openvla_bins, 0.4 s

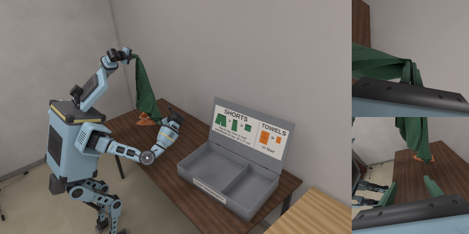R -89 27 1730, -48 7 88, 80 -39 46, 70. L -295 -453 1816, 64 -15 76, 29 -86 -42, 4. Base. Camera 1267, -9 -84 -53

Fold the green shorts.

128 128 128 128 128 128 163 128 128 128 128 128 128 13 128 128 128
